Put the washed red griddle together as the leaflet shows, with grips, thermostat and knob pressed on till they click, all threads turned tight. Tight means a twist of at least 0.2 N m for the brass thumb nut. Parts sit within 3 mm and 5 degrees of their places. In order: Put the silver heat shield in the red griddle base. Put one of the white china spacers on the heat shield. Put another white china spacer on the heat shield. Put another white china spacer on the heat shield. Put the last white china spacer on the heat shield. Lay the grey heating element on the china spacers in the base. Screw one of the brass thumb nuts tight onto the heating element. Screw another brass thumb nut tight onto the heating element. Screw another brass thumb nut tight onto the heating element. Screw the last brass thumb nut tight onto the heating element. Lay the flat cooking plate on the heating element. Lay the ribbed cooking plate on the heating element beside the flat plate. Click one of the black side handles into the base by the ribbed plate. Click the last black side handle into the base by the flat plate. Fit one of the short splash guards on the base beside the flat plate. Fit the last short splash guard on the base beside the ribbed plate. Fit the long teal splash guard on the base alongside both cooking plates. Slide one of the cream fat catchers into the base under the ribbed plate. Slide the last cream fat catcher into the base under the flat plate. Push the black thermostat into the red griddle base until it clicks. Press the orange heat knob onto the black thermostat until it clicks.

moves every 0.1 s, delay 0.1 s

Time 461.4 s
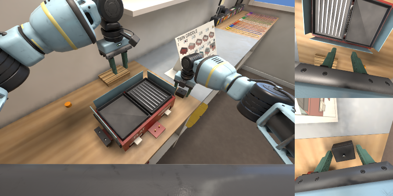C550 R552637371499600500580500440070e583569302 L471578353500600500431500428044e414540304 E500550

R500500500500500500460
R500500500500500500460
R500500500500500500490
R500500500500500500490
R500500500500500500490
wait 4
R501489498500501500500
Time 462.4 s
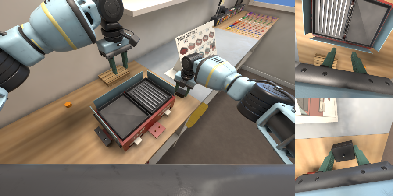C550 R552637371499600500580500440053e583569302 L471578352500600500431500428044e414540304 E500550

R503477495500503500500
R505471490500509500500
R507474483499514500500
R506475478499517500500e528491491
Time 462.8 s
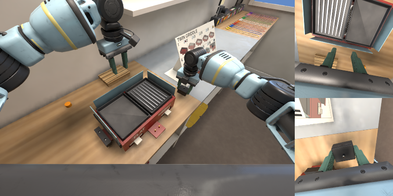C550 R554629369500600500576500435053e589566301 L471578353500600500431500428044e414540304 E500550

R503477475500518500500
R499480473500518500500
R495483473499518500500
R491485472499518500500
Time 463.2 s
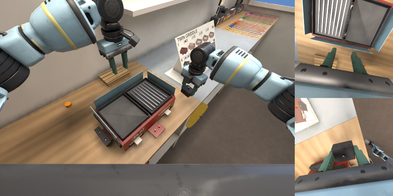C550 R554618357500600501553501415053e601563297 L471578353500600500431500428044e414540304 E500550

R488487472499518500500
R486490472499518500500
R483491472499518500500
R481493472499518500500
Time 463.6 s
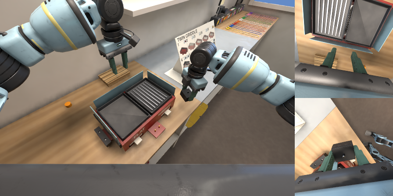C550 R549612345500600500528500404053e605564294 L471578353500600500431500428044e414540304 E500550

R480494473500518500500
R479496474500518500500e497502501
R477497475500518501500e494502503
R476498476500518501500
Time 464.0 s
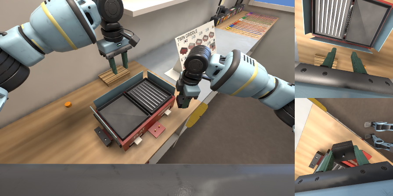C550 R540610333500600500501500400053e605565294 L471578353500600500431500428044e414540304 E500550

R477499478499518500500
R476499480499518500500e488496507
R476500481500518500500e487493508
R476501483500518500500e485499507
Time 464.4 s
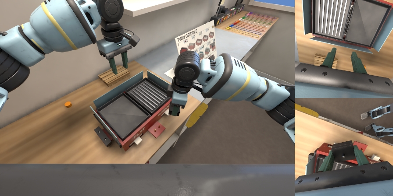C550 R530609324500600500477500403053e600566297 L471578353500600500431500428044e414540304 E500550

R477503484499518500500
R477502487500518500500
R477503489500518501500e483500507
R479504491500517501500e485494508
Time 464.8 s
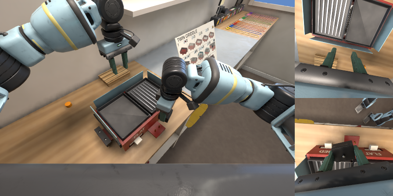C550 R519610317500600500448500414053e593567300 L471578353500600500431500428044e414540304 E500550

R481504494500517500500e485497507
R485503496500513500500e486501504
R489502498500509500500
hold
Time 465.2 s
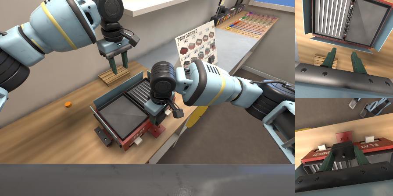C550 R512612314500600500432500427053e586566302 L471578353500600500431500428044e414540304 E500550

R499501500500502500500
hold
hold
R505502496
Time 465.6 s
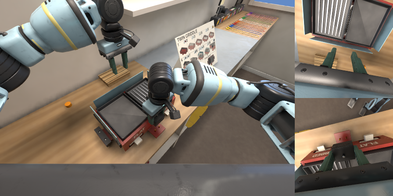C550 R510612314500600500428500431053e585566303 L471578353500600500431500428044e414540304 E500550

R508505493
R506510495
R502513499
R500515500
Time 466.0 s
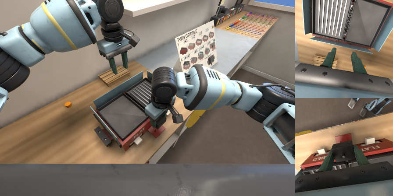C550 R512616312500600500428500430053e587568301 L471578353500600500431500428044e414540305 E500550

R500516501
R500517500500500501500
R500516500
R500513500
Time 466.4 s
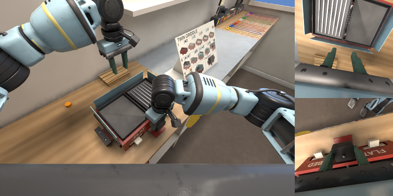C550 R512623312499600500428499430053e588572300 L471578353500600500431500428044e414540304 E500550

R500511500501500500500
R500510500
R500508500
R500508500
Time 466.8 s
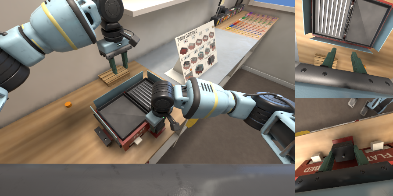C550 R513628312499600500428500430053e588574299 L471578353500600500431500428044e414540304 E500550

R499507500
R499504500
hold
hold
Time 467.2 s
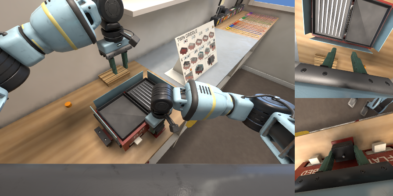C550 R512630312500600500428500430053e588576298 L471578353500600500431500428044e414540305 E500550

R500504501
R500508501
R500510500
R500509500
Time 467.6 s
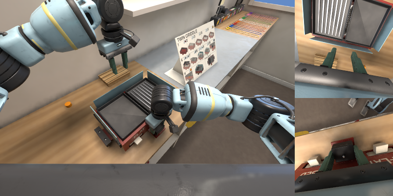C550 R512632313499600500428500430053e588577298 L471578353500600500431500428044e414540305 E500550

R500509500
R500512500
hold
hold
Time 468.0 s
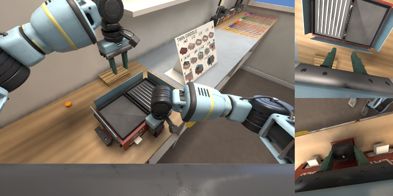C550 R512633313500600501428500430053e587577299 L471578353500600500431500428044e414540305 E500550

R500514500
R500516500
R500518500
R499519501
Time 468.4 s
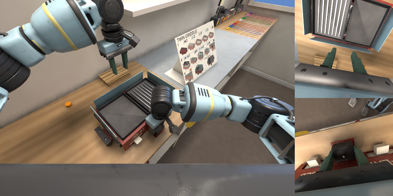C550 R512633313500600501429500430053e587577299 L471578353500600500431500428044e414540305 E500550

hold
hold
hold
hold
R500514500
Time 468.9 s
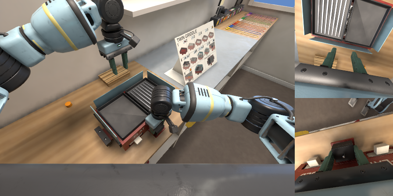C550 R512633313500600501429500430053e587577299 L471578353500600500431500428044e414540305 E500550

R500510500
R500506500
R500502500
R500500500
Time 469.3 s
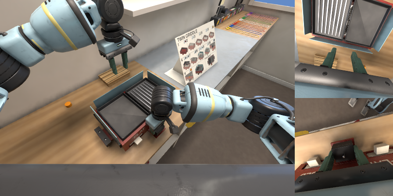C550 R512633312500600501429500430053e588577298 L471578353500600500431500428044e414540305 E500550

R500498500
hold
hold
R500500500500500500500
hold
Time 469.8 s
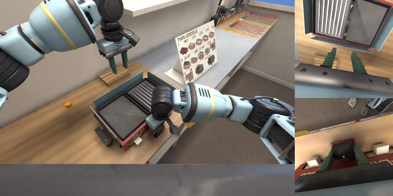C550 R513633312499600501429500430053e588577298 L471578353500600501431500428044e414540304 E500550

hold
hold
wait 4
R500500500500500500513 L489507500500502500504
R500498500 L477514500500504500500
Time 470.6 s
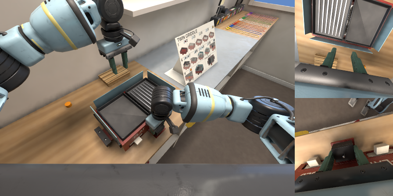C550 R512633312499600501429500430056e588577298 L471578353500600501431500428044e414540304 E500550

R500485499499500500500 L466520499500506500500
R500473498 L460523499500508500500
R500471499 L457525499499508500500
R500477499 L457526500499508500500
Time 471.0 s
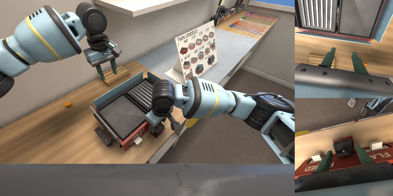C550 R513625312499600500429500430066e588575299 L455587352500600501424500435048e403545300 E500550

R500487500 L456526500500509500500e470509483
L456525500500509500500
R500500500 L456525499500508500500
L455526499500508500500
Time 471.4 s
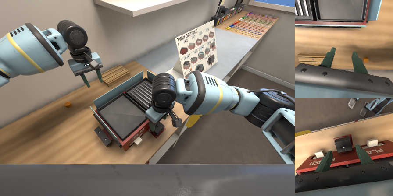C550 R513620312499600500429500430066e588572300 L436598352500600500416500446048e390549293 E500550

L456525500500508500500
L456525500500508500500
L456526499499508500500
L457525499500508500500e486504485
